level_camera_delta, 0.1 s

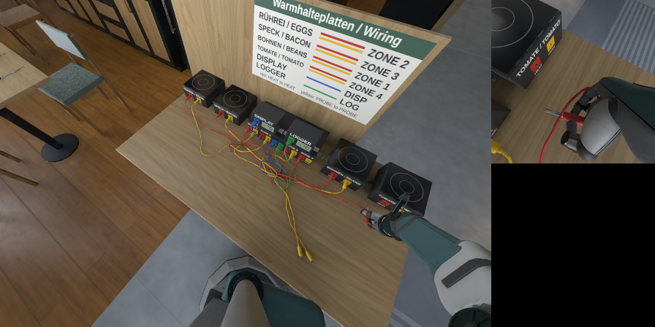R 446 710 156, -26 77 58, 66 58 -47, 1, tips 17 36 106, 19 59 108, 6 45 62. Base. Head 108 62. Camera 1579, 0 88 47, 100 0 0

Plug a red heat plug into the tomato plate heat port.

R484490501496480497499t502508496i501492496m500500500 B500500500
